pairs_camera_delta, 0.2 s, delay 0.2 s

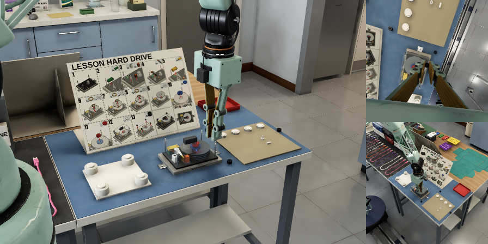R 94 28 1216, -1 90 43, 56 37 -74, 14. Base. Camera 665, 0 -90 -44

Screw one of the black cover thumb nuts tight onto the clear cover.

position x=+6 y=+5 z=+7 rotation rx=+0.6 ry=-5.3 rz=-3.2 grip=-13 | base forward=+0 left=+0 turn_left=+0.0
